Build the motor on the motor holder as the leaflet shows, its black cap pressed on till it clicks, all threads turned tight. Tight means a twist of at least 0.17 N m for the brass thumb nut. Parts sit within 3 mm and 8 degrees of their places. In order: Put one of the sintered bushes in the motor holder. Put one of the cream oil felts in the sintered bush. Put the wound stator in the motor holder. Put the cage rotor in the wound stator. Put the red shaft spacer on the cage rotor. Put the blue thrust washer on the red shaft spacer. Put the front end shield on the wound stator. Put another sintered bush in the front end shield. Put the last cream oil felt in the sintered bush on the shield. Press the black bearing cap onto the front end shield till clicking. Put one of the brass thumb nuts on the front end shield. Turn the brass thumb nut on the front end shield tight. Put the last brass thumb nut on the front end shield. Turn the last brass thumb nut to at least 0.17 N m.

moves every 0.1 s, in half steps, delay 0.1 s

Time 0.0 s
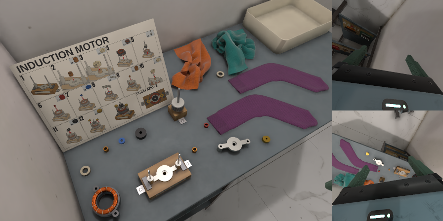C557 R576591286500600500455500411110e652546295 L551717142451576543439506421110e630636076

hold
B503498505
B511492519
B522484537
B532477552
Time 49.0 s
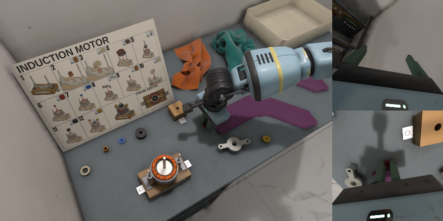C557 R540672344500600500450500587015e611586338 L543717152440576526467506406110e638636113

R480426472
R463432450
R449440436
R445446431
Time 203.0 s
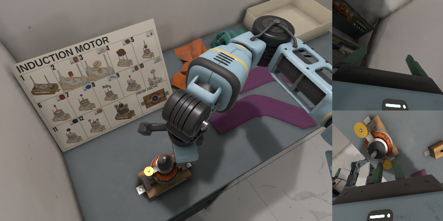C557 R513644305500600500475500597029e567593361 L550717178440576526467506406110e645636139

R500500500500398500500
R500500500501396502500e500496500
R500500500501396502500
R500500500500398500500
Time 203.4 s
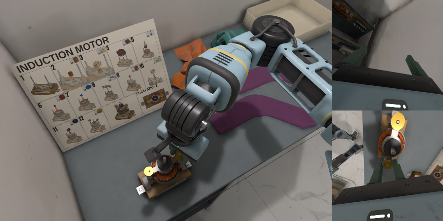C557 R513644305500600500414500552029e567593361 L550717178440576526467506406110e645636139

R500500500500396500500
R500500500500396500500e501496502
R500500500500396500500
R500500500500396500500
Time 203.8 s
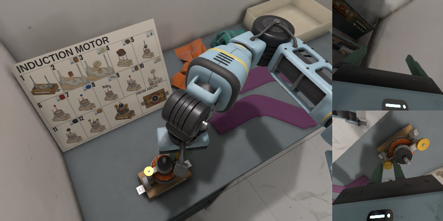C557 R513644305500600500403500477029e567593361 L550717178440576526467506406110e645636139

R500500500500396500500
R500500500501398502500
R500500500501396502500e500496500
R500500500500398500500
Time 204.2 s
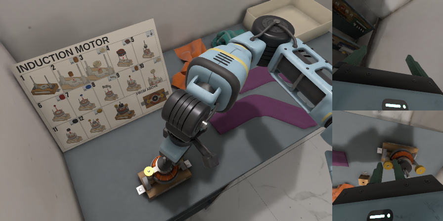C557 R513644305500600500446500416029e567594361 L550717178440576526467506406110e645636139

R500500500500398500500
R500500500500396500500
R500500500500396500500e500496500
R500500500500404500500
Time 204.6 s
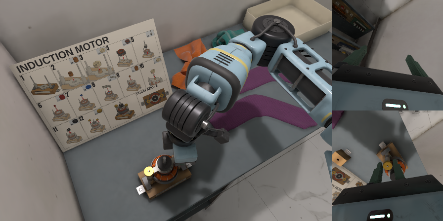C557 R513644305500600500520500402029e567594361 L550717178440576526467506406110e645636139

R500500500500440500500
R500500500500478500500
R500500500
R500500500500500500492
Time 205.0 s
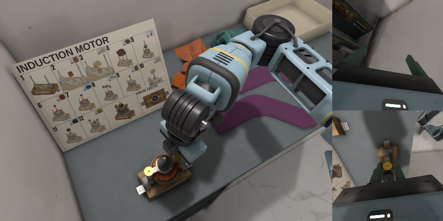C557 R513644305500600500562500421029e567593361 L550717178440576526467506406110e645636139

hold
hold
hold
R502500499500508500495
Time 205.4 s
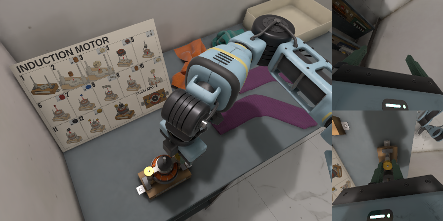C557 R513644306500600500562500421024e567593361 L550717178440576526467506406110e645636139

R502500499500544500500
R502500499500586500500
R502500499499606498500e500496500
R500500500500482500500
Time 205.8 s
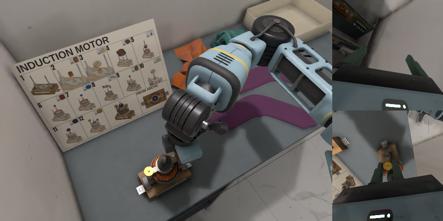C557 R513644306500600500524500403025e567594361 L550717178440576526467506406110e645636139

hold
hold
hold
hold
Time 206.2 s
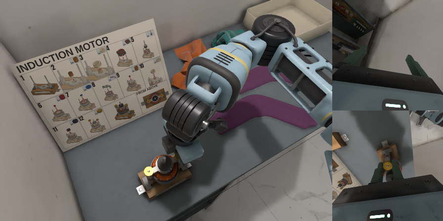C557 R513644306500600500542500409024e567593361 L550717178440576526467506406110e645636139

R500500500500530500500
R500500500499562498500
R500500500499576498500
R500500500500572500500
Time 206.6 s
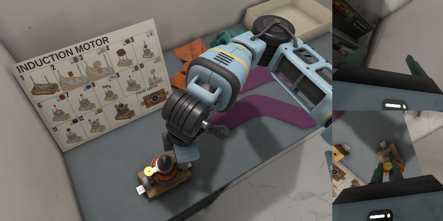C557 R513644305500600500514500401025e567593361 L550717178440576526467506406110e645636139

R500500500500544500500
hold
R500500500500504500500
hold
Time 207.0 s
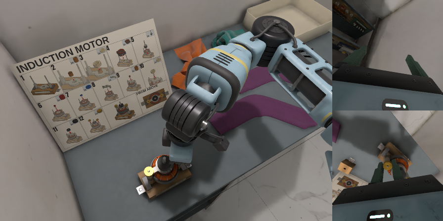C557 R513644305500600500488500401024e567594361 L550717178440576526467506406110e645636139

hold
R500500500500516500500
R500500500500530500500
R500500500500522500500
hold
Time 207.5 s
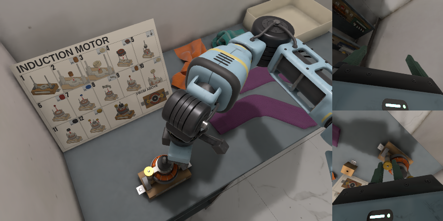C557 R513644305500600500477500403024e567594361 L550717178440576526467506406110e645636139

R500500500500502500500
hold
R500500500500504500500
R500500500500516500500
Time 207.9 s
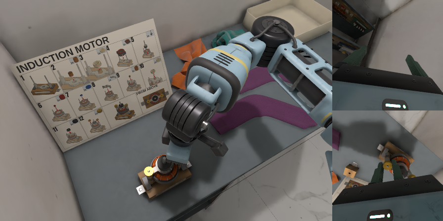C557 R513644305500600500474500404024e567594361 L550717178440576526467506406110e645636139

R500500500500528500500
R500500500500522500500
hold
hold
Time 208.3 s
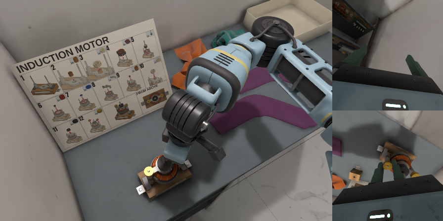C557 R513644305500600500460500408024e567594361 L550717178440576526467506406110e645636139

R500500500500516500500
R500500500499528498500
R500500500499520498500
R498500501500508500500
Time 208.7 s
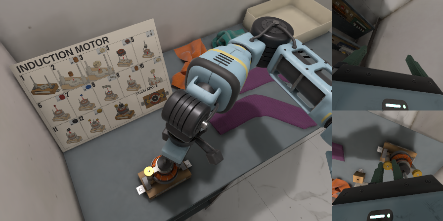C557 R513644305500600500450500414024e567594361 L550717178440576526467506406110e645636139

hold
hold
R500500503500516500500
R500500503500530500500e505492503
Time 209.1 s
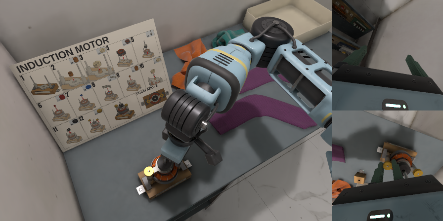C557 R513644305500600500448500415024e567594361 L550717178440576526467506406110e645636139

R501500502500524500500
hold
hold
R501500502500516500500
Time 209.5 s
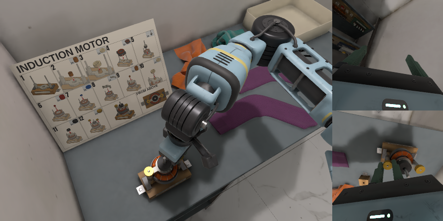C557 R513644305500600500437500422024e567593361 L550717178440576526467506406110e645636139

R501500502500530500500
R501500502500524500500
hold
hold
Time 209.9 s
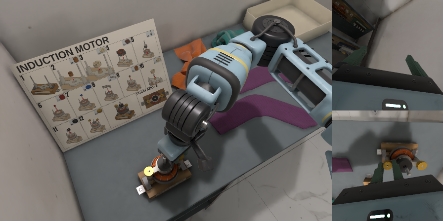C557 R513644305500600500427500432024e567594361 L550717178440576526467506406110e645636139

R501500502500500500510
R501500502500500500504
hold
R499500498
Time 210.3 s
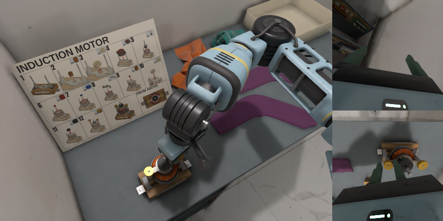C557 R513644306500600500426500432028e567594361 L550717178440576526467506406110e645636139

R499500498500494500500
R500500500500458500500
R500500500500422500500
R500500500500404500500
